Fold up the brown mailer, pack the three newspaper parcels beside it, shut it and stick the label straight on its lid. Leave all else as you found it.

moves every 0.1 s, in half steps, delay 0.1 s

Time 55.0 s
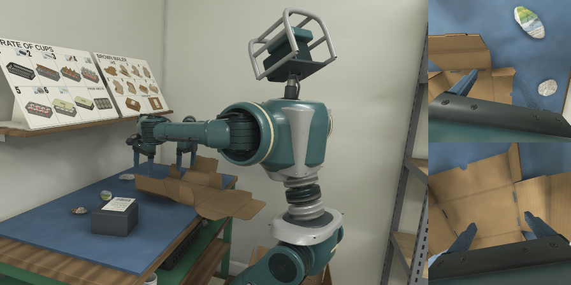C511 R473608604498600501550500587110e548565599 L430602576494600504422493562095e459543503

R477528466 L492522531501466503500
L498508511502488501500
hold
hold
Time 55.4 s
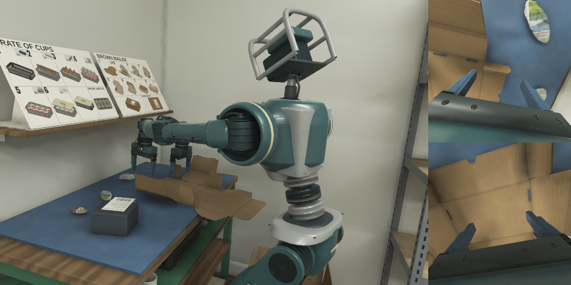C511 R470611600500600500550500587110e545565595 L429605579493600504413491549095e463544508

hold
hold
hold
R500498500
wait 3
R499532497 L498524496
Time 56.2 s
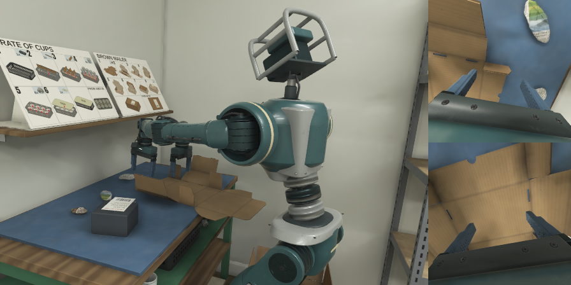C511 R471611600500600500550500587110e545565596 L429605579493600504414491550095e463544508

R500564493 L498548492
R498576492 L498558489
R499566494500498500500 L499552490500498500500
R500552496 L500544493
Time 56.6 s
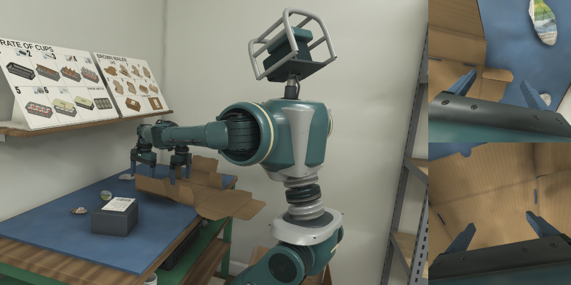C511 R470621599500600500550500587110e545568594 L429613578493600504414491550095e463548508

R499538497 L501536498
R500520500 L500520500
L499510502
hold
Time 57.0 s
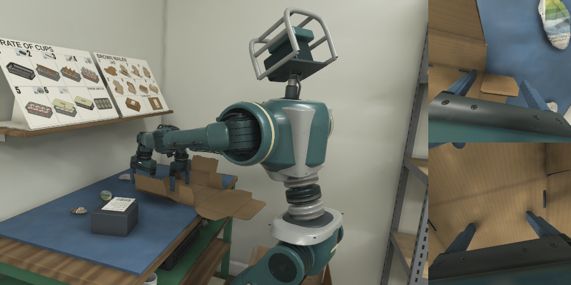C511 R470627598500600500549500587110e545570592 L429620577492600504413491549095e465552508

L499502502500500500496
hold
L497502501500500500496
hold
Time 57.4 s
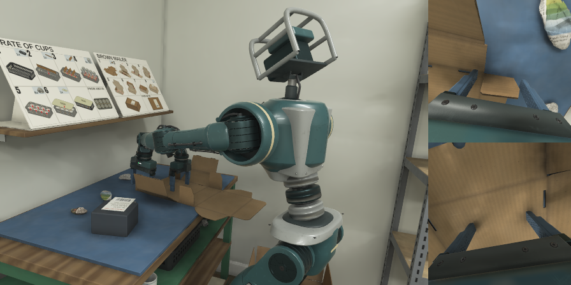C511 R470627598500600500549500587110e545570592 L429620577492600504413491549091e464552508

L498502503500500500496
hold
L499502502498500499496
hold
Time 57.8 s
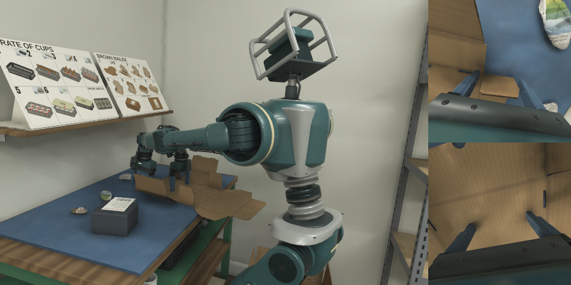C511 R470627598500600500549500587110e545570592 L429620577492600504413491549080e465552508

L499502502500500500496
hold
L497502501500500500496
hold
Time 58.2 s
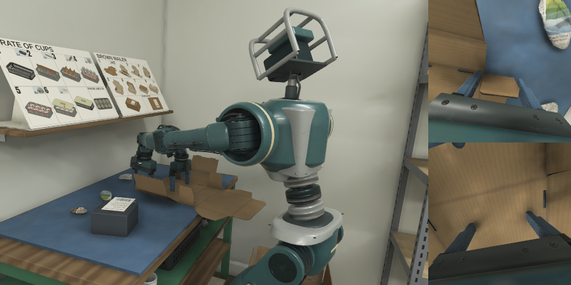C511 R470627598500600500549500587110e545570592 L429620577492600504413491549072e464552508

L500504500498500499496
hold
hold
hold
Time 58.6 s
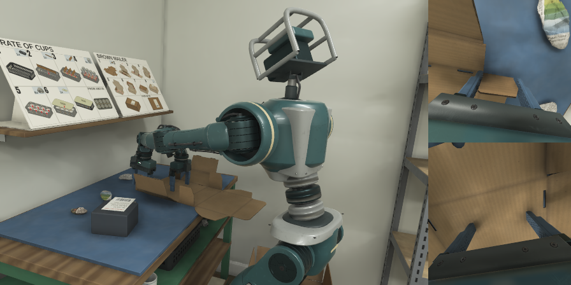C511 R470627598500600500549500587110e545570592 L428620577492600504413491549070e465552508

L502504501498500499496
hold
hold
L503500499507500511500
L505498496512500522500
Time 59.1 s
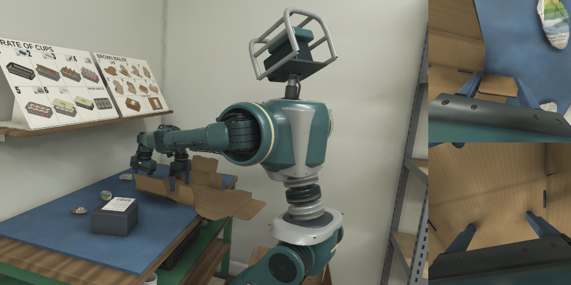C511 R470627598500600500549500587110e545570592 L429620577490599504413490549070e465552509

L508496495516500527500
L509496494516500527510
L511494493514502523503
L514490492512502519503e480486468
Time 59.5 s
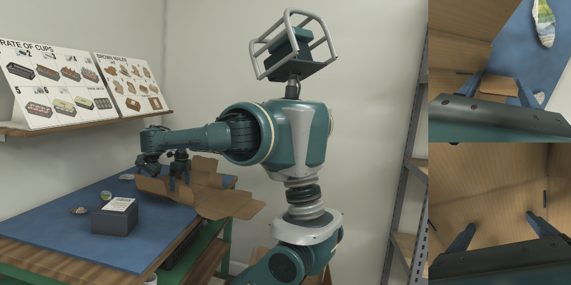C511 R470627598500600500549500587110e545570592 L430617576469593517419464546076e455551494

L516490494512500519500
L516496494510500518503
L516498494508500514500
L517496492505500510503
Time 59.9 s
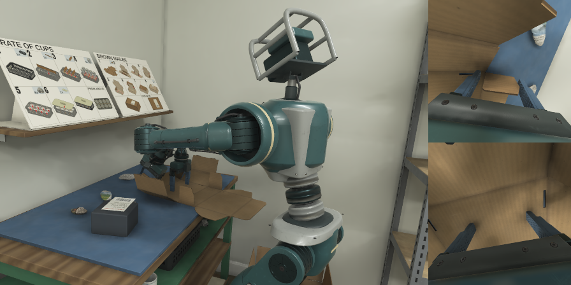C511 R470627598500600500549500587110e545570592 L433615575458587524424451543080e453549490

L518496490
L519496488
L525496487496502495500
L531496484493502489504
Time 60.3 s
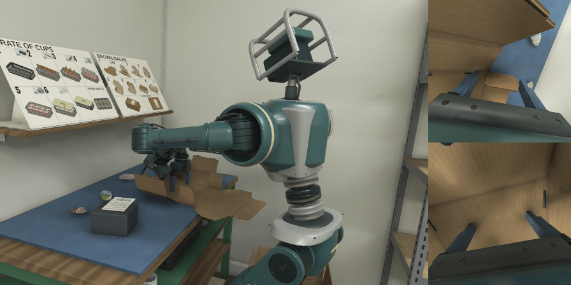C511 R470627598500600500549500587110e545570592 L436613573454585526426447541084e451548487

L533496481489500484500
L533494481486500477500
L539494480483500470500
L540494478479500466496
